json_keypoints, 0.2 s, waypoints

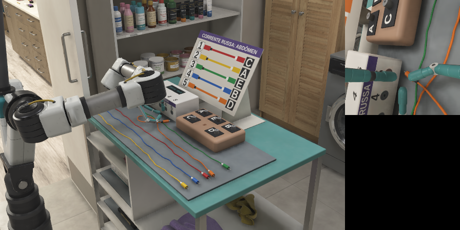R 656 -31 47, 70 -25 -67, -60 32 -74, 22, tips 0 -17 168, 15 9 167, -15 9 168. Base. Camera -175 -1384 832, 49 75 -44, 83 -56 -4
{"arm": {"points": [571.7, -1.5, 127.8, 668.0, -37.6, 62.5, 643.1, -24.3, 31.8], "thumb": [0.0, -17.3, 167.7], "index": [15.1, 8.8, 167.3], "middle": [-14.6, 8.9, 167.5]}, "base": [0.0, 0.0, 0.000]}

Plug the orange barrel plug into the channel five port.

{"arm": {"points": [607.2, 2.1, 132.5, 674.2, -44.9, 42.4, 646.9, -22.6, 20.0], "thumb": [0.0, -16.8, 167.3], "index": [15.3, 9.0, 167.5], "middle": [-14.1, 8.3, 167.2]}, "base": [-0.3, -0.8, 0.000]}
